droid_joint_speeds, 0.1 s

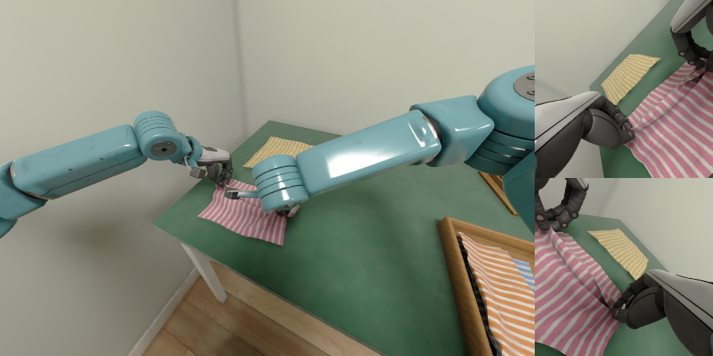R joints 124 13 -109 114 -113 89 -56, 518 -41 826, 0 0 -100, 93 -36 0, 0, tips 18 40 124, 22 53 124, 4 47 118. L joints 97 43 -77 105 65 -66 32, 606 130 843, 1 0 -100, -86 52 -1, 0, tips 18 -42 123, 21 -55 124, 5 -46 117. Torso joints 141. Base. Head 0 42. Camera 230 0 1197, 74 0 -67, 0 -100 0

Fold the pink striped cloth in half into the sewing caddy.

[0.07, 0.04, 0.06, 0.03, 0.06, 0.00, -0.08, 1.00, 0.000, 0.000, 0.000, 0.000, 0.000, 0.000, 0.000, 0.000, 0.000, 0.14, 0.01, -0.04, -0.01, 0.14, -0.01, -0.05, 1.00, 0.000, 0.000, 0.000, 0.000, 0.000, 0.000, 0.000, 0.000, 0.000, 0.003, 0.000, 0.000, 0.00, 0.00, 0.00]
